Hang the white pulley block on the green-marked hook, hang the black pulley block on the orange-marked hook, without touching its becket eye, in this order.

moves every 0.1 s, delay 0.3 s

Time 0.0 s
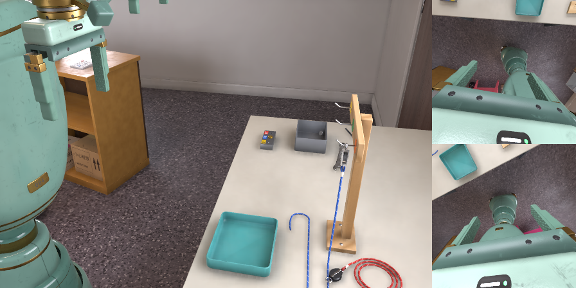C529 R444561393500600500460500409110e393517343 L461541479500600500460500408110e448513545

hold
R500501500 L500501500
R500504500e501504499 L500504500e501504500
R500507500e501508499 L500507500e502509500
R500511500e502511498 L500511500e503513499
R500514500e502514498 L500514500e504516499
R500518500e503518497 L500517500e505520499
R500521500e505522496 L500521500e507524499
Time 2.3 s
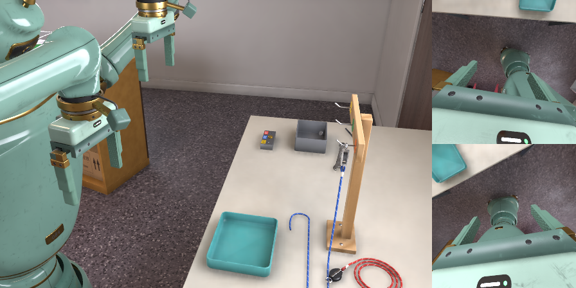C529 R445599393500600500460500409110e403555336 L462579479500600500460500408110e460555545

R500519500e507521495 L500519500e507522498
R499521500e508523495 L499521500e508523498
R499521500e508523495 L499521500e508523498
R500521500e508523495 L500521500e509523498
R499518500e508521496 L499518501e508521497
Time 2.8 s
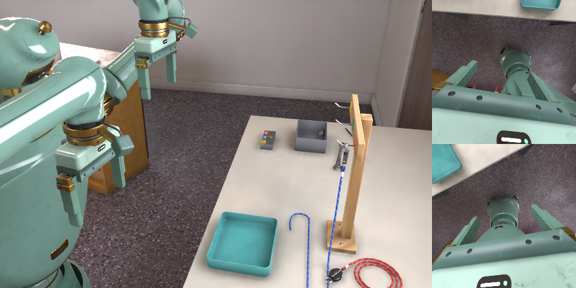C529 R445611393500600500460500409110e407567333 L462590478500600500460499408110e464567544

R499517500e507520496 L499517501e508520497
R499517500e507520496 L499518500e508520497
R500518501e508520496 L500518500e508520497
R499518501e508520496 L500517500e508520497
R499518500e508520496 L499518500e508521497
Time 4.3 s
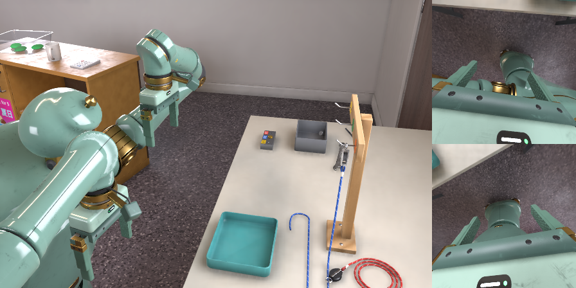C529 R444641393500600500460500409110e420600327 L462621479500600500460499408110e478602540

R498512500e509517498 L499512501500500499500e509517494
R499508500e507513499 L499509501e507512495
R498504501500500499500 L497505501e504507497
R498501501 Le502503498
L499500500
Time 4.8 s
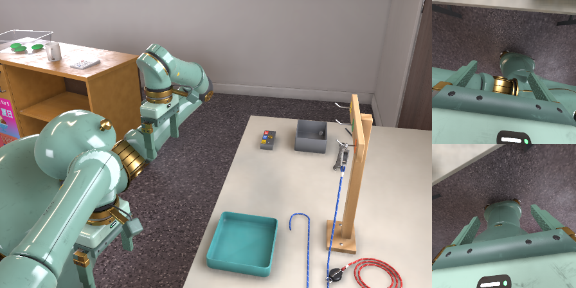C529 R444648393500600500460500409110e425609326 L462628479501600499460500408110e482611537

hold
hold
L507498495500500500496
L515494489500500499488
R499500500 L524490481499499495500
L532486474497498490489
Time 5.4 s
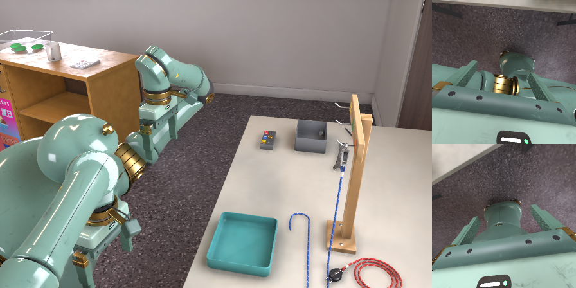C529 R444648393500600500460500409110e425610326 L461628479500600500460500408110e483611537

L540483468495498482500
L546480465494497476489
L548478463492497472500
L548477463491497471489
L547477463491497470500e509495478
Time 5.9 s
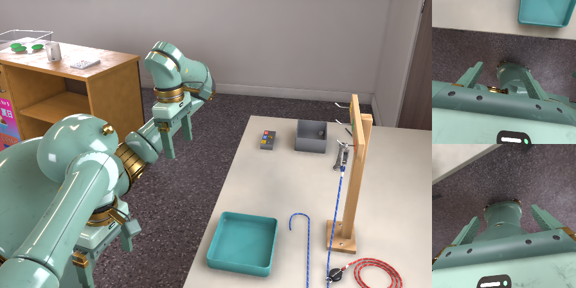C529 R444648393500600500460500409110e425610326 L478621466519598495463503407076e485604527

L547477463490497470489e510498479
L548478463490498471500e510501481
L548477464490498471494e512505482
L548478464489498470500
L548478464489498471500
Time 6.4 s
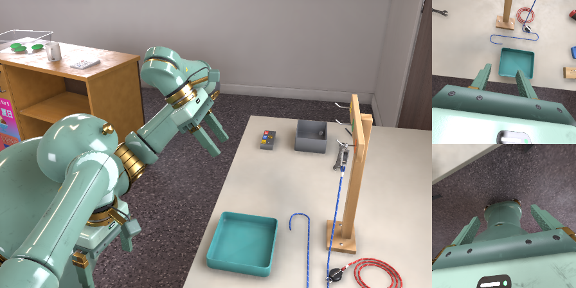C529 R444648393500600500460500409110e425610326 L504610446565574484471505405054e489600516

L548479465490499474500e511508483
L547480466492500478500e508505484
L544484470495501485500e505501482
L538489476497501492500e505502483
L528494484
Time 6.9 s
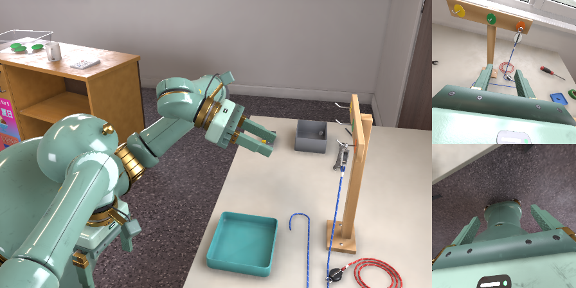C529 R444648393500600500459500409110e425610326 L530599427592532478476501403048e494604506

L519498491
L509499496
L502499499
hold
hold
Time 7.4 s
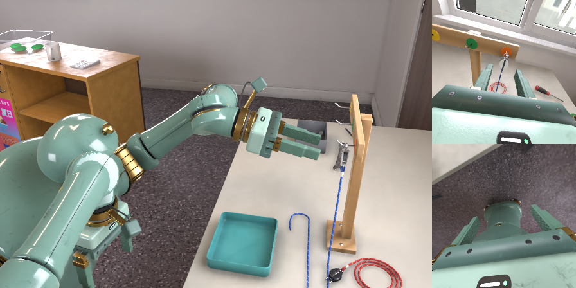C529 R444648393500600500460500409110e425610326 L546595417595522477476500403048e496605499

hold
hold
hold
L498498500
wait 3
L506503499500499500496
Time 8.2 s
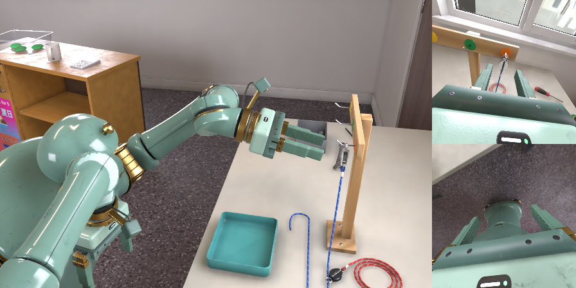C529 R444648393500600500459500409110e425610326 L546595417595521476475500403048e496605499

L513507497500499499492
L518509496e503504496
L519508496
L516504496500500500500
L513503497
